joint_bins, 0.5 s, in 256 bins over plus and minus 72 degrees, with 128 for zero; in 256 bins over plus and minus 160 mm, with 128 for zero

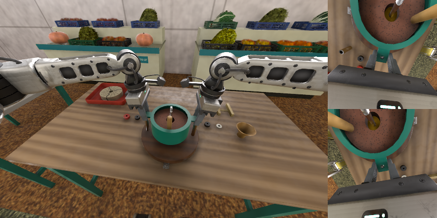R joints 101 38 -99 105 -80 78 -20, 429 -105 127, 1 14 -99, 100 -6 0, 29. L joints 94 36 -91 100 -82 84 -30, 443 99 127, -2 -14 -99, -100 7 1, 29. Torso joints 379. Base. Head 3 41. Camera 124 5 440, 75 5 -66, 6 -100 0

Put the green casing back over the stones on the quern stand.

127 128 128 128 127 127 128 0 127 128 127 128 127 127 128 44 128 128 128 128 128 128
